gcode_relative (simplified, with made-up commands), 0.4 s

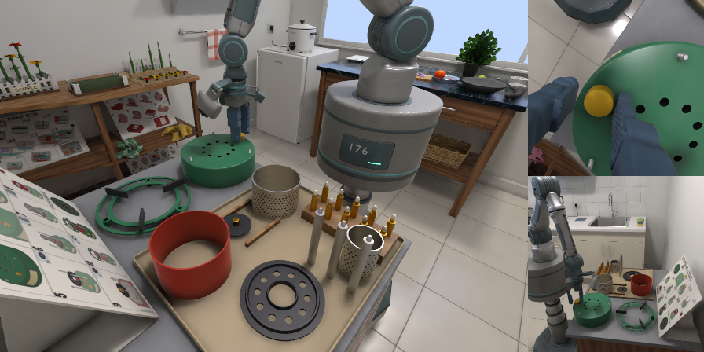R 270 -375 87, 0 0 -100, 100 3 0, 40. Base. Camera 917 19 454, -75 -35 -56, -43 90 2

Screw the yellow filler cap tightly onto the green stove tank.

G91 G1 X-7.4 Y12.6 Z-0.7 A-0.2 B0.0 C46.2 S40.4
